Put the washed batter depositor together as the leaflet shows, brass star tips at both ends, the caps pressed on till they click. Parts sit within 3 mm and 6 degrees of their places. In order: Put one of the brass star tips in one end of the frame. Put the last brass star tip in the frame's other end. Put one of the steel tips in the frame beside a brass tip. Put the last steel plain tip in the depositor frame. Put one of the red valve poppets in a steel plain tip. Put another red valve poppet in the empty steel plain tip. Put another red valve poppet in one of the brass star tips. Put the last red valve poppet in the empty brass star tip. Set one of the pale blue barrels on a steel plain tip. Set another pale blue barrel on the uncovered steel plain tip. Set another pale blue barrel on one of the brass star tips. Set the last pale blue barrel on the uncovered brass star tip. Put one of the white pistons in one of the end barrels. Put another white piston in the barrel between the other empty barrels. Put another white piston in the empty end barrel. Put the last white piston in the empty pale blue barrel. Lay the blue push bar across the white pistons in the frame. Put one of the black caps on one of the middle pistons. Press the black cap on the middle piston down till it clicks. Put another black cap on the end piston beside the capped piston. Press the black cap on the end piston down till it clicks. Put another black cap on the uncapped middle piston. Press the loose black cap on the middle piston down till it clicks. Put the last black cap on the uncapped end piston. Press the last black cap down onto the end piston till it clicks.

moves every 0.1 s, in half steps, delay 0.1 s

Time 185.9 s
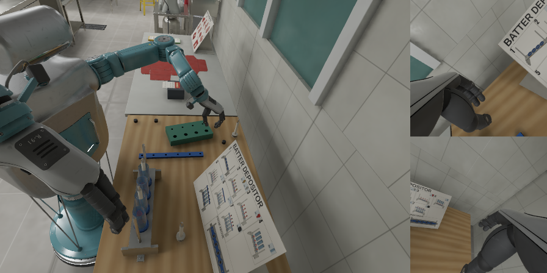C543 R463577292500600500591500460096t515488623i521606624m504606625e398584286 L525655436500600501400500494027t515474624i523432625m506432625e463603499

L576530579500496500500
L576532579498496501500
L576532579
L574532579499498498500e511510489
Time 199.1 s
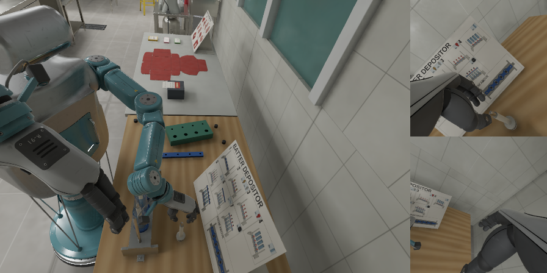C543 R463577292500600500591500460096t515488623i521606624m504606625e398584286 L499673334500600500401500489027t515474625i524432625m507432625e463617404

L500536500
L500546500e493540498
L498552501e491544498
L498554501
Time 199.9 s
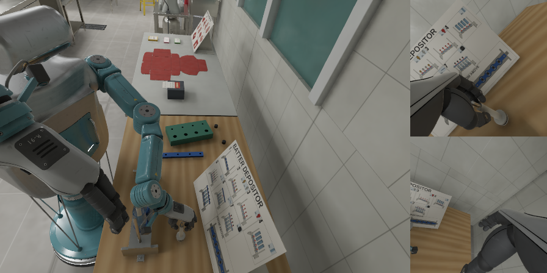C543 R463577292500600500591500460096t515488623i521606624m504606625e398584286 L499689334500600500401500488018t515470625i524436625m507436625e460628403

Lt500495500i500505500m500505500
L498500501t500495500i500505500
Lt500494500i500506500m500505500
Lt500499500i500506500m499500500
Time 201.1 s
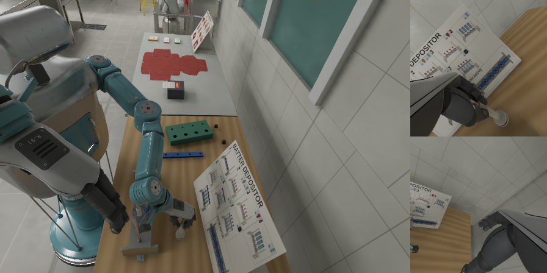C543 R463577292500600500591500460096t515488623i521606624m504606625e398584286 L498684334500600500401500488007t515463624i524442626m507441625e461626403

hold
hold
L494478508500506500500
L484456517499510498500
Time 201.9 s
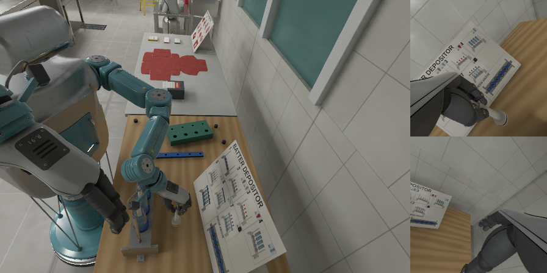C543 R464577292500600500591500460096t515488623i521606624m504606625e398584286 L492668341503600500400503501006t515463624i524443625m506442625e469619413

L451414549504520499500
L444420553504518499500e519444547
L434430555502516499500e513424546
L424444556501514498500e503410543
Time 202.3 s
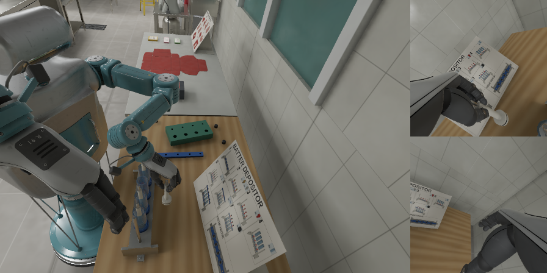C543 R464577292500600500591500460096t515488623i521606624m504606625e398584286 L482650351505600500401505514006t515463624i524443625m506442625e475609424

L416462556502512499500e493406533
L416476556502508499500e487418522
L428492547502504501500e485440512
L445502534502504501500e486460502
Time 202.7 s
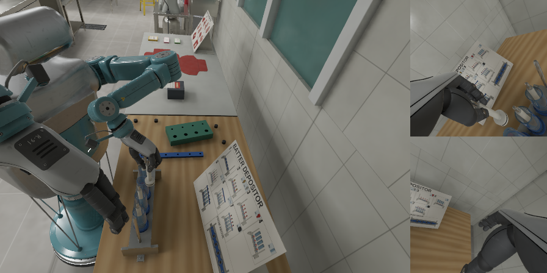C543 R463577292500600500591500460096t515488623i521606624m504606625e398584286 L465643363507600500403507522006t515463624i524443625m506442625e474591431

L467506517e491478498
hold
L498500501
hold
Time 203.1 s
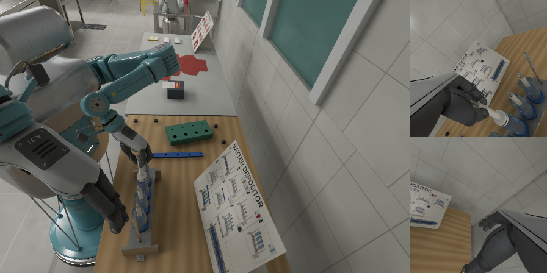C543 R463577292500600500591500460096t515488623i521606624m504606625e398584286 L459644366507600500403506523006t515463624i524443625m506442625e472585432

hold
L500500500t500491497
hold
L499500498
hold
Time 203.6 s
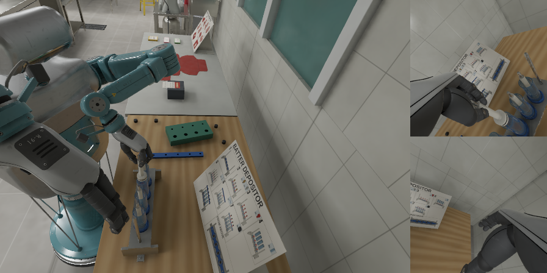C543 R463577292500600500591500460096t515488623i521606624m504606625e398584286 L459644366506600501403506523006t515463624i524443625m506442625e472585432

hold
hold
L499508498
L499516496502500499500
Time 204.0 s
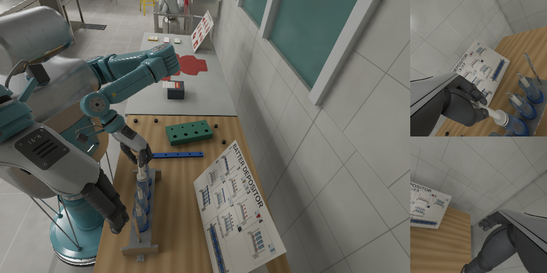C543 R463577292500600500591500460096t515488623i521606624m504606625e398584286 L459644366506600501403506523006t515463624i524443625m506442625e472585432

L499520498
L500520500
L500520500
L500518500
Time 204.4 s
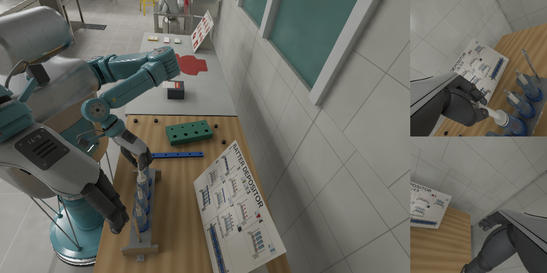C543 R463577292500600500591500460096t515488623i521606624m504606625e398584286 L459648366507600502403506523006t515463624i524443625m506442625e473587430

hold
L500504500
hold
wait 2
L500514500
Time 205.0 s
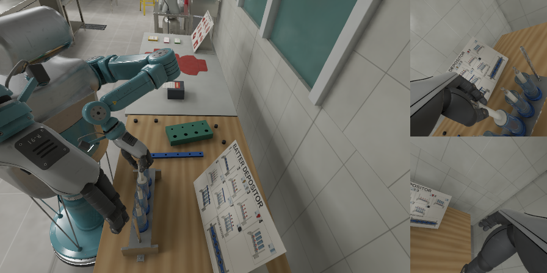C543 R463577292500600500591500460096t515488623i521606624m504606625e398584286 L459650366507600501403506523006t515463624i524443625m506442625e473589430

L500530500
L500542500
L500546500
L500544500e501520489
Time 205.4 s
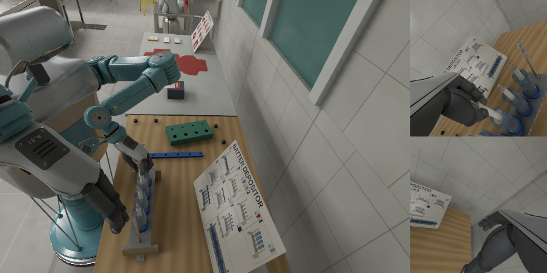C543 R463577292500600500591500460096t515488623i521606624m504606625e398584286 L459655366506600502403506523006t515463624i524443625m506442625e474592428

L500540500
L500530500t499492497m500506497
L498522501t499494498i499504499m500504498
L500510500t500498500i500501500m500501500
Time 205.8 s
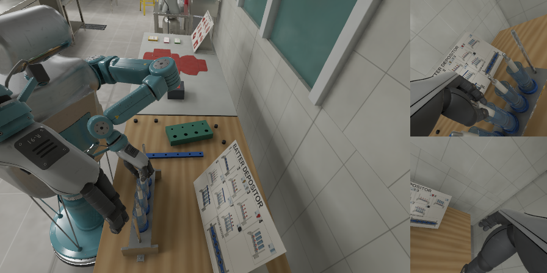C543 R463577292500600500591500460096t515488623i521606624m504606625e398584286 L459664366506600502403506523006t515463624i524443625m506442625e474596427

Lt501500500i500499500m500499500
Lt501501500i500498500m500498500
Lt500502500i500498500m500498500
Lt500502500i500497500m500497500
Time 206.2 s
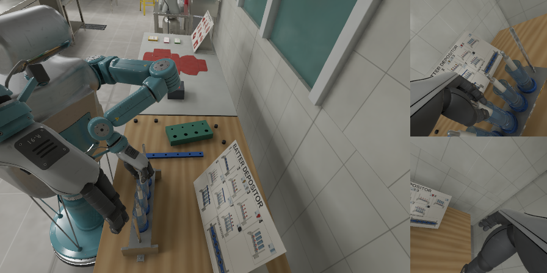C543 R463577292500600500591500460096t515488623i521606624m504606625e398584286 L459665366507600501403506523008t515464624i524442625m506440625e474597426

Lt500506500i500494500m500494500
Lt500507500i500493500m500493500
Li500494500m500496500
Lt500504500
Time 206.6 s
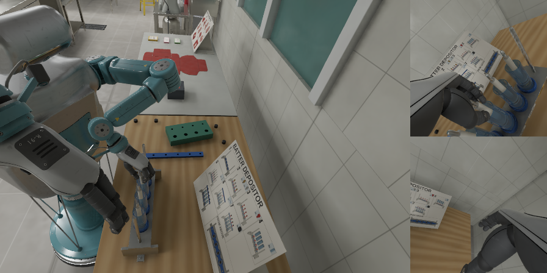C543 R463577292500600500591500460096t515488623i521606624m504606625e398584286 L459665366507600501403506523019t515469624i524437625m506435625e474597426

hold
hold
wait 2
L500472500
L500446500
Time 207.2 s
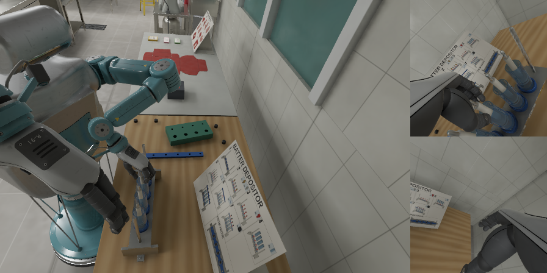C543 R463577292500600500591500460096t515488623i521606624m504606625e398584286 L459665366507600501403506523025t515473624i524433625m506433625e474597426

L500436500
L501442502500504500500t500503500i500497500m500497500e497464518
L506448507500518500500t500508500i500492500m500492500e500464537
L514456513501530502500t500509500i500491500m500491500
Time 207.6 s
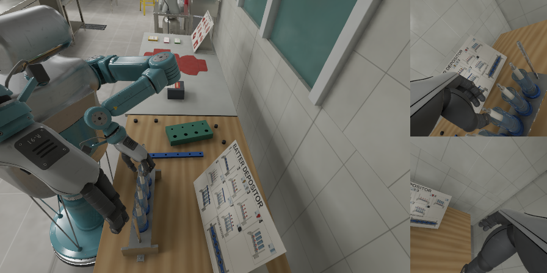C543 R463577292500600500591500460096t515488623i521606624m504606625e398584286 L459653366507600501403506524026t515473624i524433625m506433625e473590429

L525470524501536502500
L537484536501536502500
L545498544499536502500
L548510547499536504500
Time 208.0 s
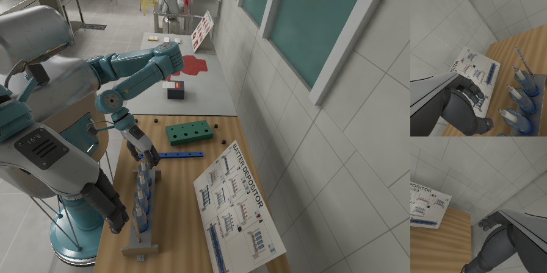C543 R463577292500600500591500460096t515488623i521606624m504606625e398584286 L464646371506600500412505547043t515482624i524424625m506424625e476588445

L551522550501538504500
L552528552501538502500
L551534557501536502500
L549540559501536502500e476536600
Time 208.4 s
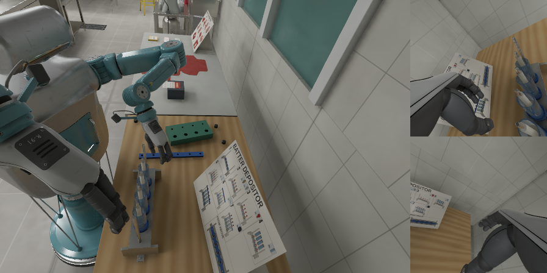C543 R463577292500600500591500460096t515488623i521606624m504606625e398584286 L474650381503600499427503569043t515482624i524424625m506424625e477596469

L547550564501536502500e469536591
L539558568501536502500e464536589
L525568574502536501500
L508576575502534499500
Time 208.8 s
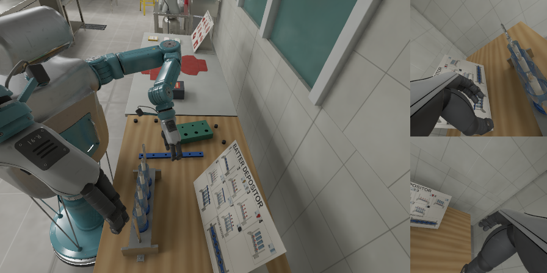C543 R464577292500600500591500460096t515488623i521606624m504606625e398584286 L484660394501600498448502585043t515482624i524424625m506424625e470604488

L491582571502532501500
L480582570501530502500
L477578573501526502500
L478572577502522499500
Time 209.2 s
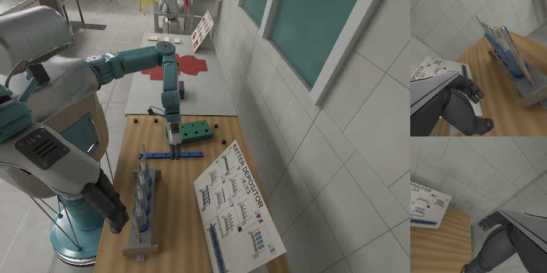C543 R464577292500600500591500460096t515488623i521606624m504606625e398584286 L483677409500600499469501595043t515482624i524424625m506424625e462612502

L484564583502520499500
L488556584501518502500
L494542574501512502500
L499528556502508499500
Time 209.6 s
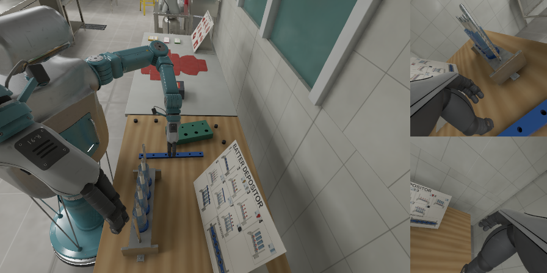C543 R463577292500600500591500460096t515488623i521606624m504606625e398584286 L479690426500600499483501599043t515482624i524424625m506424625e451616512

L500514531
hold
hold
hold
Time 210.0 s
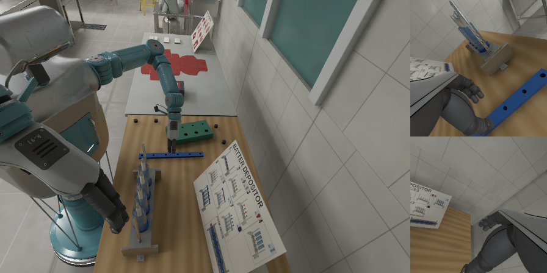C543 R463577292500600500591500460096t515488623i521606624m504606625e398584286 L479694434500600500486500599043t515482624i524424625m506424625e446616515

L502522499
L502542501
L501552502
L501550502
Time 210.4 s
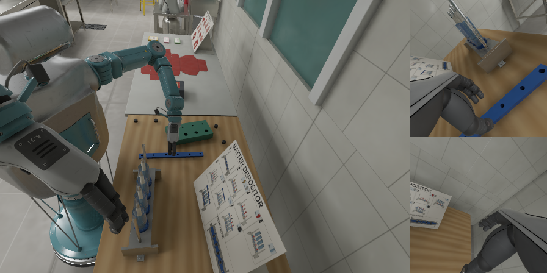C543 R463577292500600500591500460096t515488623i521606624m504606625e398584286 L479700434500600500486500599043t515482624i524424625m506424625e448617514

L500542500500498500500
L500530500t500496500i500503500m500502500e515502488
L500520500t500491500i500508500m500508500
L502514499t500487500i500512500m500511500
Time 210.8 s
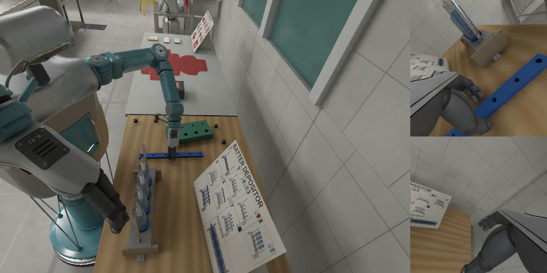C543 R463577292500600500591500460096t515488623i521606624m504606625e398584286 L479708434500600500486500599041t515481624i524425625m506425625e452619511

Li500511500m500511500
Lt501492498i499504499m500503499
Lt502479493i498508497m500507496
Lt504466485i498514494m499513493
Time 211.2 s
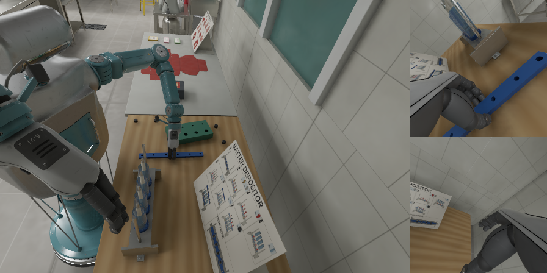C543 R463577292500600500591500460096t515488623i521606624m504606625e398584286 L479709434500600500486500599025t515473625i524434625m506433625e453619510

Li498516494m499514493
Lt504466485i498519494m499517493
hold
hold
hold
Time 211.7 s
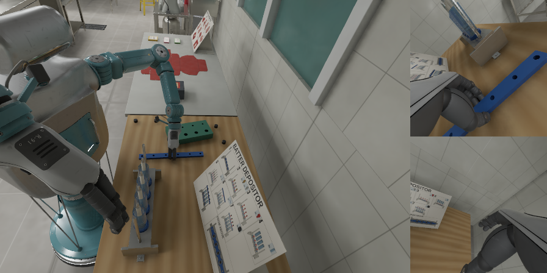C543 R463577292500600500591500460096t515488623i521606624m504606625e398584286 L479709434500600500486500599022t515470624i524434625m506434624e453619510

Lt503467486i498518494m500516494
Lt503469487i498517494m500515494
L500496500
L500488500t503471488i498516495m499514494
L500478500i498515495
L500470500t503472489
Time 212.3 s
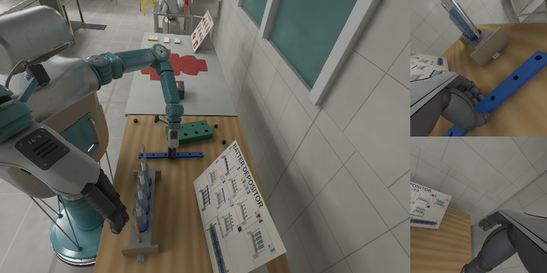C543 R464577292500600500591500460096t515488623i521606624m504606625e398584286 L479708434500600500486500599022t515471624i524434625m506434625e452619511

L500466500
L500478500t502473490m500513495
hold
L499498498
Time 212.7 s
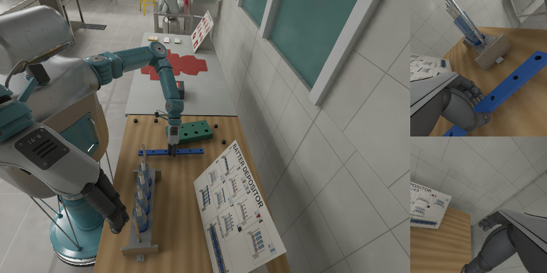C543 R463577292500600500591500460096t515488623i521606624m504606625e398584286 L479703434500600500486500599022t515471624i524434625m506434625e450617513

hold
hold
L502476499t503473490i498514496
L503448497
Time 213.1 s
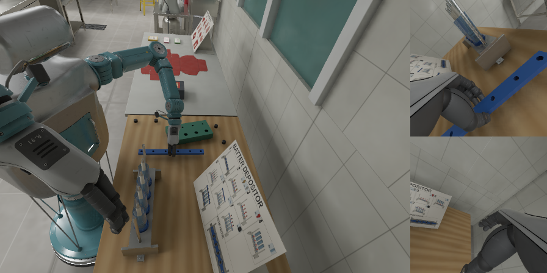C543 R463577292500600500591500460096t515488623i521606624m504606625e398584286 L479702434500600500486500599022t515471624i524434625m506434625e450617513

L508420490
L514404482
L521396471
L527396463
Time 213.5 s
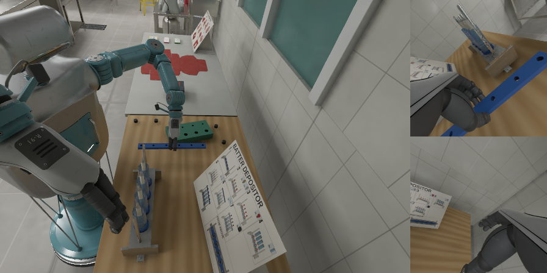C543 R463577292500600500591500460096t515488623i521606624m504606625e398584286 L481688432500600500486500599022t515471624i524434625m506434625e447615515

L531398456
L537402453500498500500e543466467
L541406447500496500500e547462458
L544410442500494500500t503474490m499512495
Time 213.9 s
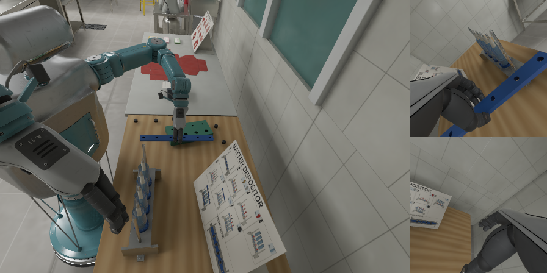C543 R463577292500600500591500459096t515488623i521606624m504606625e398584286 L487666424500600500485500599022t515471624i524434625m506434625e453610510

L543414436500492500500
L542416433500492500500
L534420426498488501500
L523424419498484499500e535448432
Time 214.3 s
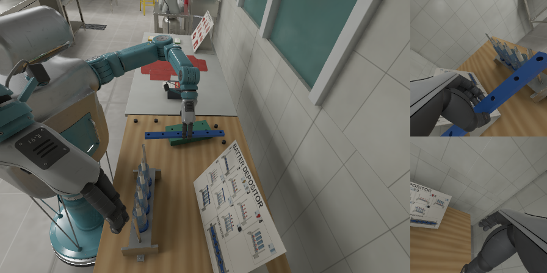C543 R463577292500600500591500460096t515488623i521606624m504606625e398584286 L496648411499600501480499598022t515471624i524434625m506434625e463602499

L507430411499480498500
L493438407499476498500
L476454407499468498500
L465466410499464498500
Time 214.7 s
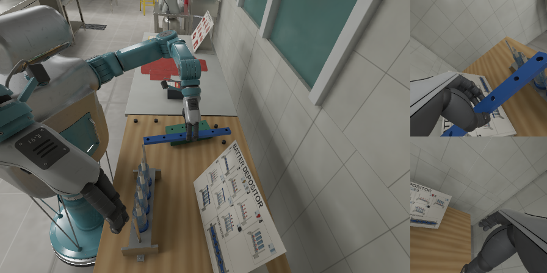C543 R463577292500600500591500460096t515488623i521606624m504606625e398584286 L498633392500600500467500594022t515471624i524434625m506434625e470591484

L457478420498462499500e502446431
L455486434498462499500e496450435
L455494444498460501500e493454436
L457498450500460500500e490456434
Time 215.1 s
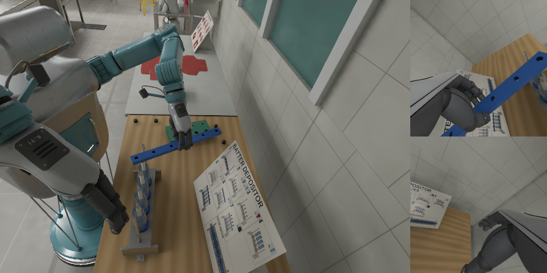C543 R463577292500600500591500459096t515488623i521606624m504606625e398584286 L490628376501600500443500582022t515471624i524434625m506434625e471581469

L461502455499462498500e488462433
L462504461499462498500e488470433
L463508464498462501500e483472432
L464508466498462501500
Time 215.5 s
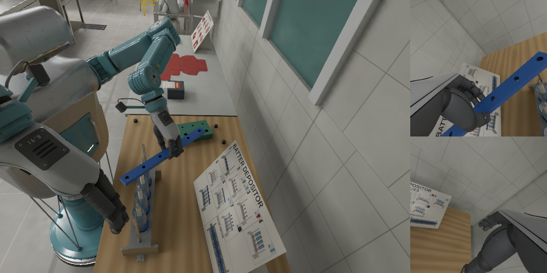C543 R463577292500600500591500460096t515488623i521606624m504606625e398584286 L482629366501600500422501563022t515471624i524434625m506434625e469573455

L465512470500460500500
L464516475500460500500
L465518479499462498500t504474490m500513495
L466522482499462498500
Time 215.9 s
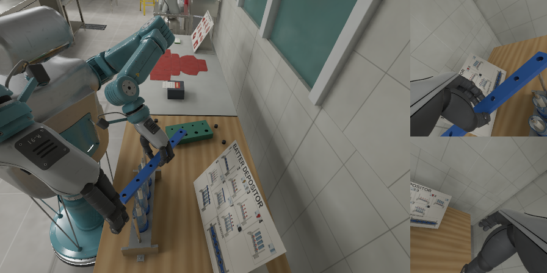C543 R463577292500600500591500460096t515488623i521606624m504606625e398584286 L474631360501600500408501539022t515471624i524434625m506434625e465568440

L467526486500462500500
L466530491500462500500e473496441
L468534496500462500500
L469536502500462500500
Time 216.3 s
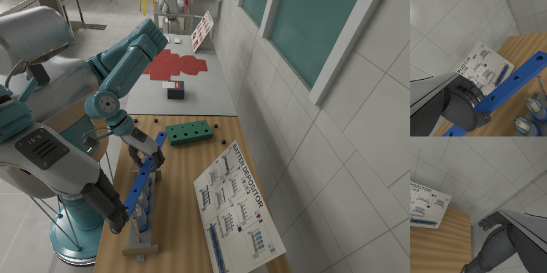C543 R464577292500600500591500460096t515488623i521606624m504606625e398584286 L467637357502600500401502512022t515471624i524434625m507434625e460567427

L471540508500468500500e495522458
L474538509502476499500e506532467
L483526507502486499500e507524481
hold
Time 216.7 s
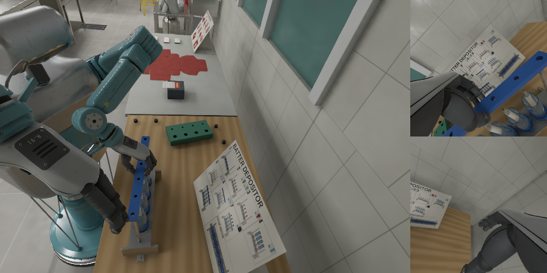C543 R463577292500600500591500460096t515488623i521606624m504606625e398584286 L461645358502600501401502489022t515471624i524434625m507434625e458571418

hold
hold
hold
L499508502498500501500e509510502
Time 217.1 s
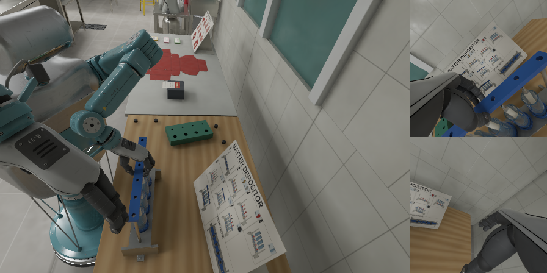C543 R463577292500600500591500460096t515488623i521606624m504606625e398584286 L461646358502600501401502486022t515471624i524434625m507434625e459572417

L497514505498500499500e513516503
L499516504498502499500e515520502
L501512502e513518501
L500508500500500500500e508514498
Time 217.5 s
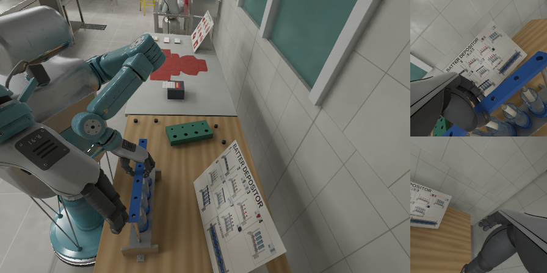C543 R464577292500600500591500460096t515488623i521606624m504606625e398584286 L460649359503600500401502487022t515471624i524434625m507434625e461575418

L500506500e503508497
L500506500e502504499
L500506500e499502498
hold
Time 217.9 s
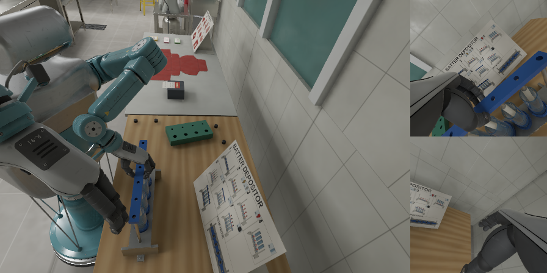C543 R463577292500600500591500460096t515488623i521606624m504606625e398584286 L460651359503600500401503487022t515471624i524434625m507434625e462577417

hold
hold
L500502500
L500506500
L500508500
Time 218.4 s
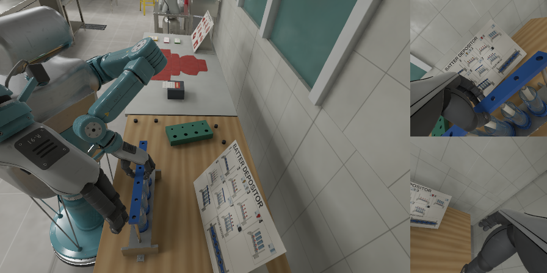C543 R463577292500600500591500460096t515488623i521606624m504606625e398584286 L460651359503600500401503487022t515471624i524434625m507434625e462578417

L500508500
L500508500
L500510500
L500510500
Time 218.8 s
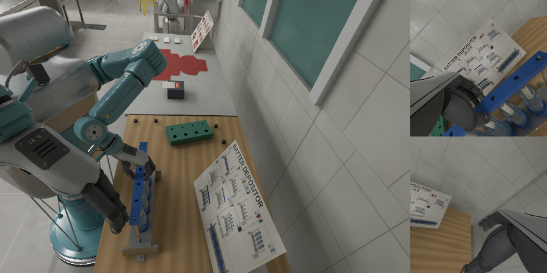C543 R463577292500600500591500460096t515488623i521606624m504606625e398584286 L460653359503600500401503487022t515471624i524434625m507434625e462579417

L500510500
L500510500e508514500
L500510500e510520497
L500510500e510520499
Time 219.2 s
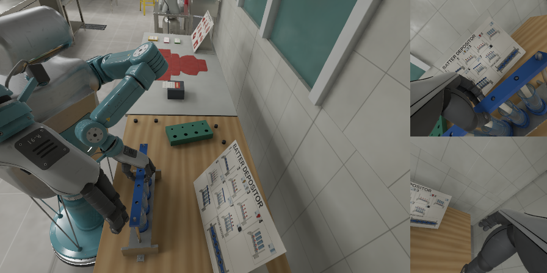C543 R463577292500600500591500460096t515488623i521606624m504606625e398584286 L460656359502600500401502487022t515471624i524434625m507434625e463580416

L500512500e508518498
L500510500
L500506500
L500504500
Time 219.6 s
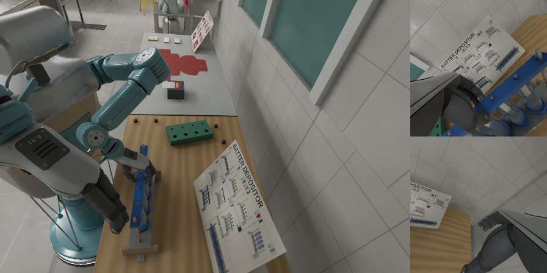C543 R464577292500600500591500460096t515488623i521606624m504606625e398584286 L461658359503600500401503487022t515471624i524434625m507434625e465584416

Lt504475491
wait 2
Lt502485496i498508498m499507498
Lt500499500i500501500m500501500
Lt500501500i500499500m500499500
Lt500501500i500498500m500498500
